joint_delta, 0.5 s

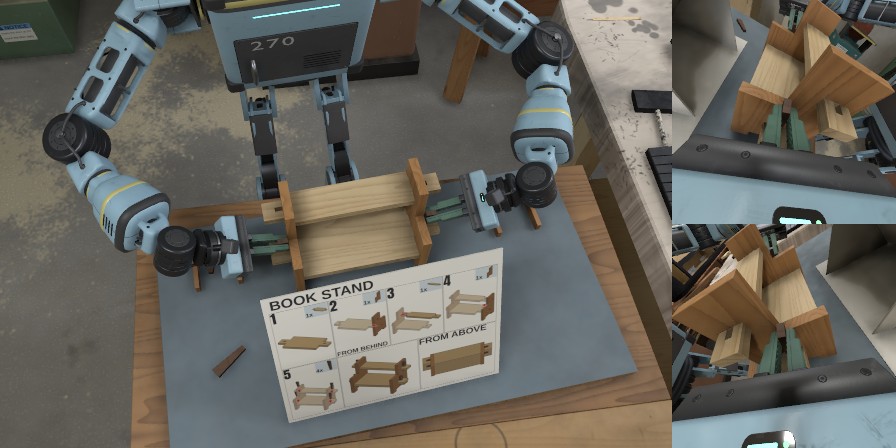R joints 80 44 -69 85 133 -61 -63, 518 -112 151, -9 91 -40, 97 -1 -24, 9. L joints 80 51 -68 80 139 -70 -72, 516 198 152, -10 -91 -40, -97 0 24, 9. Torso joints 458. Base. Camera 1063 -108 1227, -46 9 -88, 20 98 0

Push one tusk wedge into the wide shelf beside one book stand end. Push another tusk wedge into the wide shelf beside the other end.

R472538506581455582425491 L455542528582468583414491
